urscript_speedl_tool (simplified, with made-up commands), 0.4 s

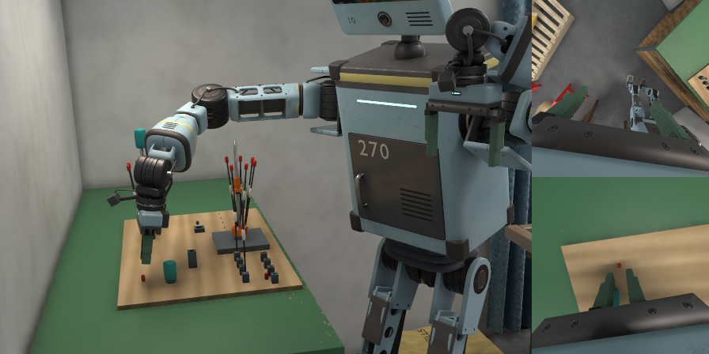R -307 553 1412, -16 99 -5, -27 0 96, 21. L 327 248 1061, 0 100 0, -65 0 76, 110. Base. Camera 625, -1 25 97, 100 4 0

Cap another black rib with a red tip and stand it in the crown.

right: speedl(in_tool([0.005, -0.004, 0.034, -0.01, 0.01, 0.00]), a=5)
right: rq_move(206)
left: speedl(in_tool([0.000, 0.000, 0.000, 0.00, 0.00, 0.00]), a=5)
left: rq_move(0)
set_base([0.000, 0.000, 0.000])
